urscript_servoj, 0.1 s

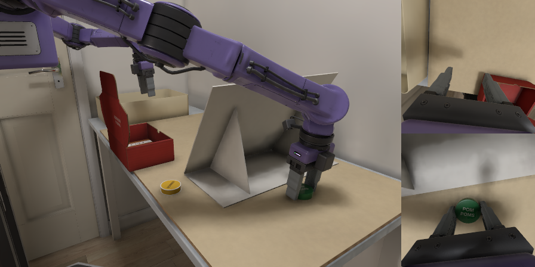R joints 63 37 93 22 80 80 -134, 572 -487 783, -1 14 -99, 100 1 0, 53. L joints 66 53 101 117 36 105 30, 450 181 942, 9 1 -100, 2 -100 0, 70. Torso joints 827. Base. Camera 84 -839 1112, 49 81 -31, 85 -52 -2
servoj([1.0920, 0.6540, 1.6304, 0.3871, 1.3968, 1.4000, -2.3343]) # right
rq_move(111) # right
servoj([1.1485, 0.9325, 1.7598, 2.0369, 0.6259, 1.8260, 0.5282]) # left
rq_move(66) # left
set_torso([0.827])
set_base([0.000, 0.000, 0.0000])

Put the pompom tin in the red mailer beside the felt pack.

servoj([1.1183, 0.7525, 1.6158, 0.5492, 1.3745, 1.4112, -2.2647]) # right
rq_move(115) # right
set_base([0.000, 0.000, -0.0001])
